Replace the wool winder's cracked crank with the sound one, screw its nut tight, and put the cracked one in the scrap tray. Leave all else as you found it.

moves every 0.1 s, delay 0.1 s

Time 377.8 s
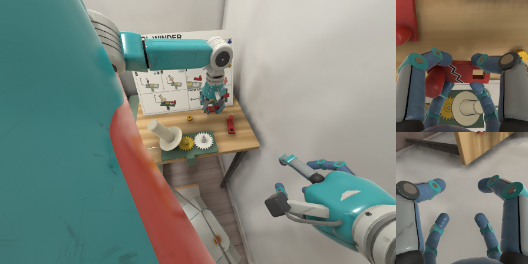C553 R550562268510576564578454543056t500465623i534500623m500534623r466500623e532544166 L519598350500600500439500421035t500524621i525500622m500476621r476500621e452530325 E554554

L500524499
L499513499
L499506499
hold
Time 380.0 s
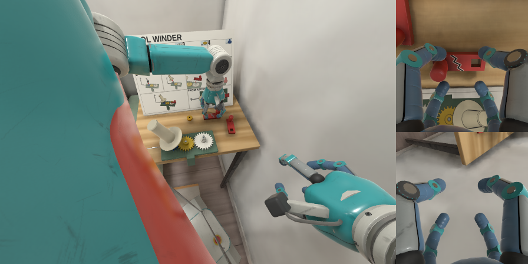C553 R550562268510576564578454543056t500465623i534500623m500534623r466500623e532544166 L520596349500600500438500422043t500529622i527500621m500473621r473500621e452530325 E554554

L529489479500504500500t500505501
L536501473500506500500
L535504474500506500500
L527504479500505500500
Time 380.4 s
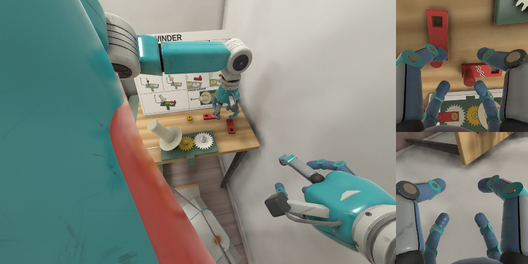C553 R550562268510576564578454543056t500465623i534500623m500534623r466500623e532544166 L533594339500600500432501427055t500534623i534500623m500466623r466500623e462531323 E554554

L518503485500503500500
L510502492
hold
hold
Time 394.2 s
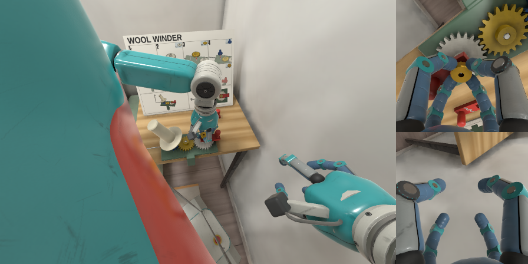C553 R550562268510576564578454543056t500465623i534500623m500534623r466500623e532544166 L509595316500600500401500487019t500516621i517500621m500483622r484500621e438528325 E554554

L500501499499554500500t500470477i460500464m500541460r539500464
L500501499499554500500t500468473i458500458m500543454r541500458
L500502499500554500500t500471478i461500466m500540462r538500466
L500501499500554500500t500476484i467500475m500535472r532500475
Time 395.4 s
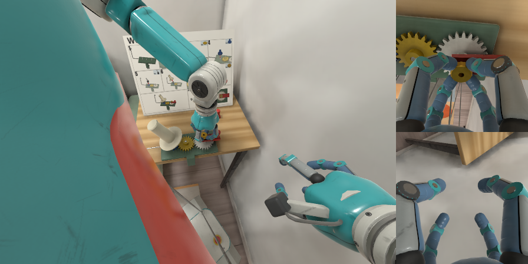C553 R550562268510576564578454543056t500465623i534500623m500534623r466500623e532544166 L509596316500600500568500573019t500516621i517500621m500483622r484500621e454507347 E554554

L500501499499554500500
L500501499499554499500
L500501499500554499500
L500501499500550499500
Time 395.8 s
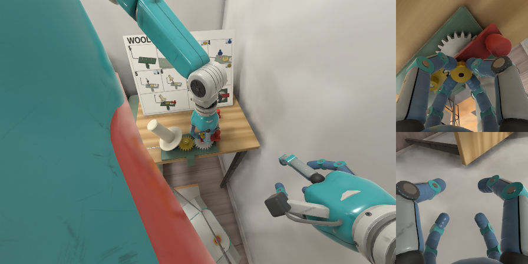C553 R550562268510576564578454543056t500465623i534500623m500534623r466500623e532544166 L509596316500600500600500501019t500516621i517500621m500483622r484500621e461500350 E554554

L501501499500531500500
L501501499500511500500t500473480i463500469m500539466r536500470
Lt500474482i465500472m501537469r534500473
Lt500472478i461500466m500540463r537500467
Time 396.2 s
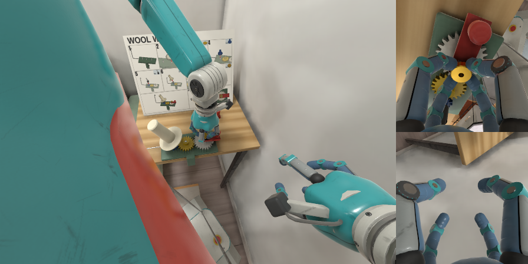C553 R550562268510576564578454543056t500465623i534500623m500534623r466500623e532544166 L509596316500600500596500473019t500516621i517500621m500483622r485500621e464498351 E554554

Lt500476484i467500475m500535473r532500476
L501500499t500491496i487500494m500514493r513500494
L501499499t500501500i501500500m500499500r499500500
L501497500t500502500i502500500m500498500r498500500
L501495500500496500500t500503500i502500500m500498500r497500500
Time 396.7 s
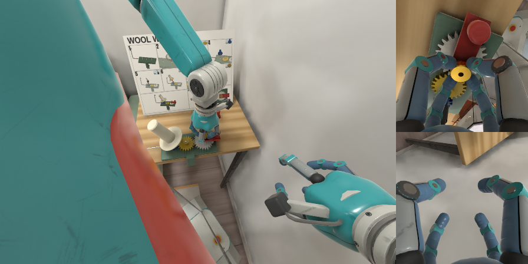C553 R550562268510576564578454543056t500465623i534500623m500534623r466500623e532544166 L509595316500600500596500473024t500518622i520500622m500481623r482500622e464498351 E554554

L500495500500478500500i501500499m500499499
L500498500500458500500
L499500500500449501500m500500499
L499500500500447501500t500501500i501500500m500498500r498500500
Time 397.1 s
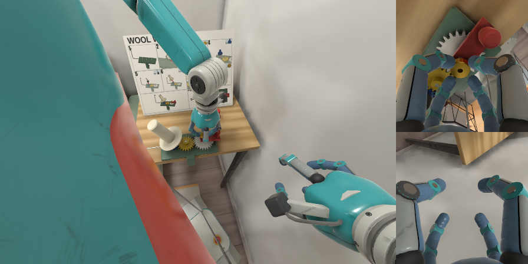C553 R550562268510576564578454543056t500465623i534500623m500534623r466500623e532544166 L509593316500600500597500524027t500520622i520500621m500480622r481500622e459501350 E554554

L499500500500446500500t500503501i502500502m500497501r497500501
L499500500501447500500t500503501i503500502r496500501
L499501501501448501500t500503501m500498501
L500501500500448501500
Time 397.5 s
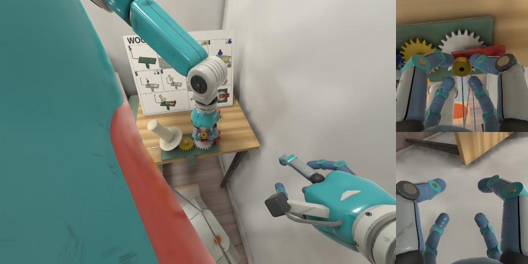C553 R550562268510576564578454543056t500465623i534500623m500534623r466500623e532544166 L509593316500600500550500586032t500523623i523500623m500477623r478500623e452507347 E554554

L500501500500447500500i501500500r498500500
L500501500501447500500t500501500m500499500
L500501500501447500500e485517487
L499502500500447500500
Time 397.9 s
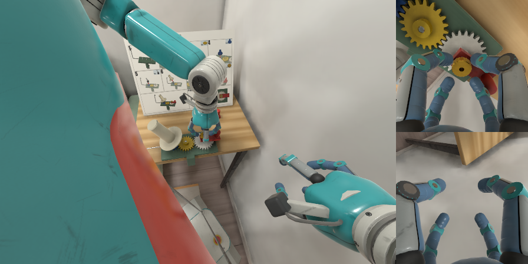C553 R550562268510576564578454543056t500465623i534500623m500534623r466500623e532544166 L509593316500600500473500596034t500524623i524500623m500476623r476500623e446513342 E554554

L499502500500447500500
L500501500500447501500
L500501499501448501500
L499501500501448500500
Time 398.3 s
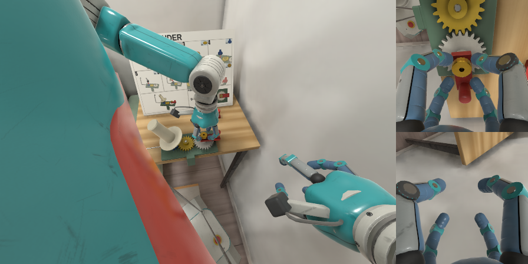C553 R550562268510576564578454543056t500465623i534500623m500534623r466500623e532544166 L509593316500600500412500548035t500524623i524500623m500476623r476500623e441521335 E554554

L499501500501448500500
L500501500500447500500
L500501500500447500500
L500501500501447500500
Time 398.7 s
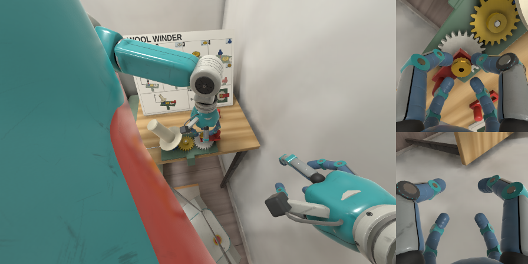C553 R550562268510576564578454543056t500465623i534500623m500534623r466500623e532544166 L509593316500600499404500471035t500524623i524500623m500476623r476500623e437528326 E554554

L499502499501447500500
L499502499501447500500
L499501500500447500500
L500501500500447500500
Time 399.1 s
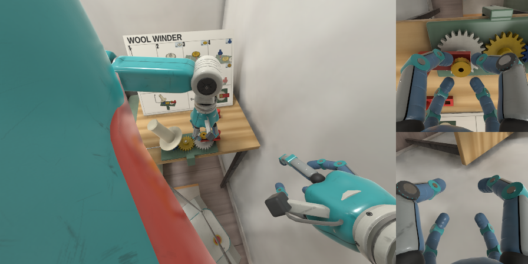C553 R550562268510576564578454543056t500465623i534500623m500534623r466500623e532544166 L509593316500600500454500411035t500524623i524500623m500476623r476500623e436535313 E554554

L500501500501447501500
L500501500501448501500
L499502500501448500500
L499502499501447500500
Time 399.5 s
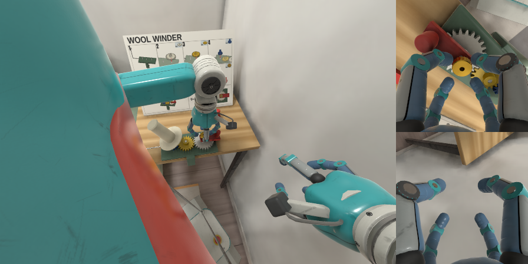C553 R550562268510576564578454543056t500465623i534500623m500534623r466500623e532544166 L509593316500600500531500405035t500524623i524500623m500476623r476500623e438541298 E554554

L499501499501447500500
L500501500501447500500e514506466
L500502500501448500500
L499503500501448500500
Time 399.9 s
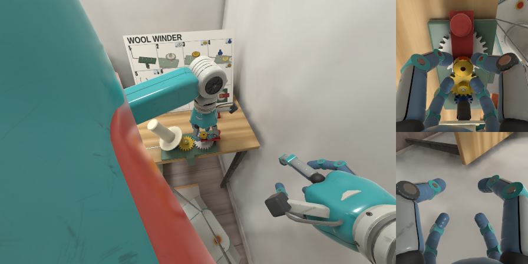C553 R550562268510576564578454543056t500465623i534500623m500534623r466500623e532544166 L509593316500600500590500456035t500524623i524500623m500476623r476500623e444544282 E554554

L499503499501447501500e520500467
L500502499501448501500
L500502500501448500500
L500503500501451500500e518497479
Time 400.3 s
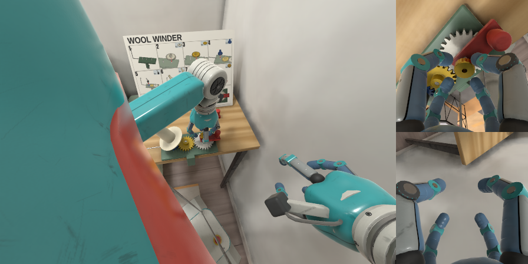C553 R550562268510576564578454543056t500465623i534500623m500534623r466500623e532544166 L509594316500600500594500534035t500524623i524500623m500476623r476500623e454544268 E554554

L499505500500469500500
L499506501
L500504501
hold
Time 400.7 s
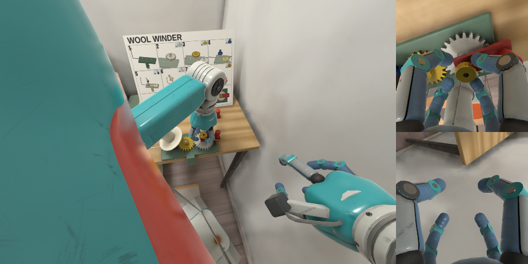C553 R550562268510576564578454543056t500465623i534500623m500534623r466500623e532544166 L509595316500600499581500558035t500524623i524500623m500476623r476500623e456543266 E554554

hold
hold
L502500499t500492500i492500500m500508500r508500500
L504499499t500495499i494500498m500505498r505500498
Lt500484492i476500488m500523488r523500488
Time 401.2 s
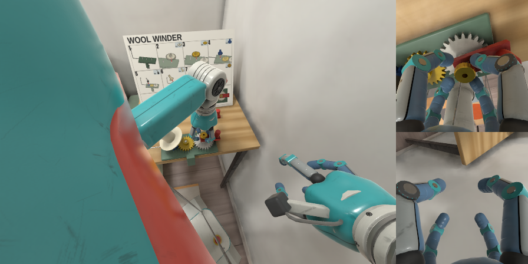C553 R550562268510576564578454543056t500465623i534500623m500534623r466500623e532544166 L510595316500600500581500558026t500519623i520500623m500480623r479500623e457543266 E554554

L501501500500503500500t500501500i495500500m500504500r499500500
L500501500500522500500t500493497i490500496m500511496r510500496
L500500500500542500500t500479488i471500481m500529481r529500482e486503515
L500501500500552500500t500467474i459500458m500542459r543500460
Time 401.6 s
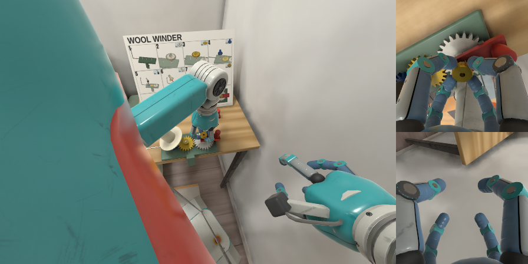C553 R550562268510576564578454543056t500465623i534500623m500534623r466500623e532544166 L510595316500600500596500529021t500517622i516500622m500483622r482500622e454544269 E554554

L500501500499553500500t500467472i458500455m500542456r543500457
L500500501499553499500t500468473i459500457m500542457r542500458e478501535
L500500501499553499500e477498539
L500500501500553500500i459500458
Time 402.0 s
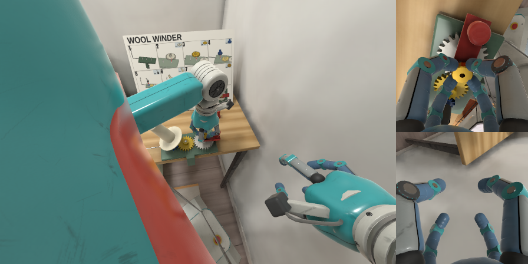C553 R550562268510576564578454543056t500465623i534500623m500534623r466500623e532544166 L510595316500600500587500451019t500516621i515500621m500483621r483500621e444544283 E554554

L500500501500553500500
L500499501499553499500e486492538
L500499501499553499500
L500499501500553500500
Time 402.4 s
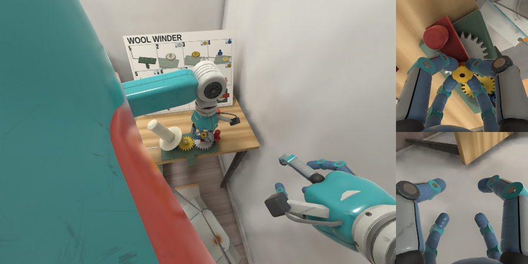C553 R550562268510576564578454543056t500465623i534500623m500534623r466500623e532544166 L510595316500600500526500403019t500516621i515500621m500483621r483500621e438541299 E554554

L500499501500553500500
L500499502499553499500
L500499502499553499500
L500499502500553499500
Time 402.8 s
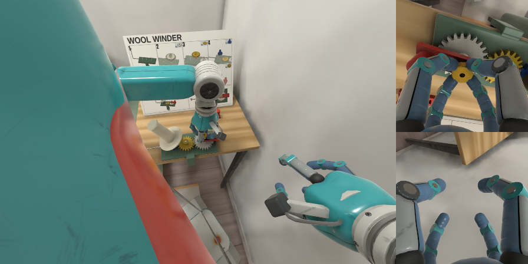C553 R550562268510576564578454543056t500465623i534500623m500534623r466500623e532544166 L510595316500600500449500414019t500516621i516500621m500483621r483500621e436536313 E554554

L501499502500553500500
L501499502500553500500
L501499502500553499500
L501499502500553499500
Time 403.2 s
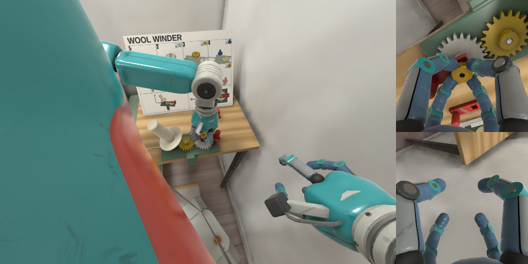C553 R550562268510576564578454543056t500465623i534500623m500534623r466500623e532544166 L509596316500600500403500477019t500516621i516500621m500483621r483500621e438528325 E554554

L501499502500553499500
L501499502500553500500
L502499502500554500500
L502499502499554499500
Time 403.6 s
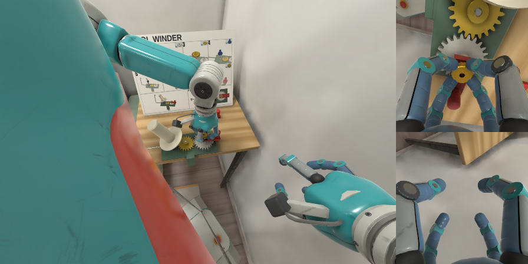C553 R550562268510576564578454543056t500465623i534500623m500534623r466500623e532544166 L509596316499600500416500554019t500516621i516500621m500483621r483500621e442521335 E554554

L502499501499553499500
L502499501500553499500
L502499501500553499500
L502499501500553499500
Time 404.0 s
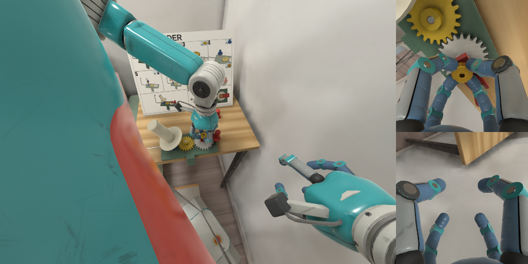C553 R550562268510576564578454543056t500465623i534500623m500534623r466500623e532544166 L509596316500600500480500598019t500516621i516500621m500483621r483500621e447514342 E554554

L502499501500553499500
L502499500500553499500
L502499500500554499500
L501499500500554499500
